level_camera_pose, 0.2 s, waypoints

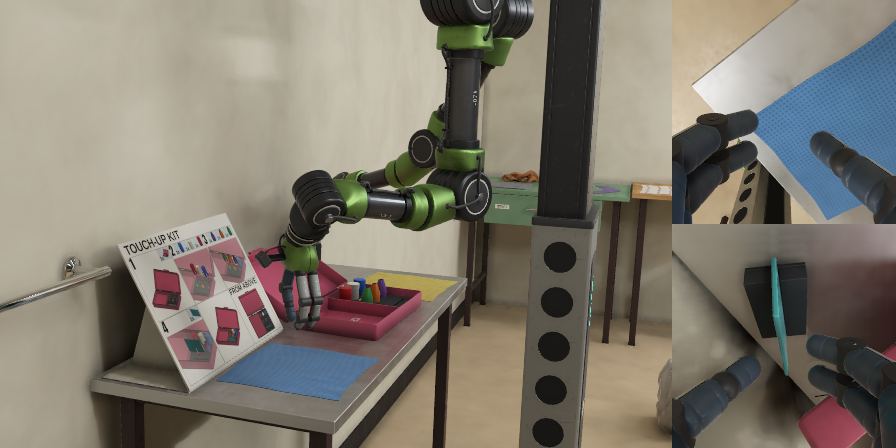R -100 481 2257, -33 81 -49, 82 0 -57, 30, tips 0 -24 145, 12 23 147, -12 23 147. L -60 416 1416, 0 100 0, -49 0 87, 34, tips 0 26 146, 12 -25 147, -12 -25 147. Base. Camera 1418, 0 17 99, 100 -2 0
R475620814467581451582500443030t500500500i500500500m500500500 L485604604500600500451500587034t500500500i500500500m500500500 B500500500

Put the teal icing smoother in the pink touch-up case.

R475627814467581451582500443030 Li500501500m500501500
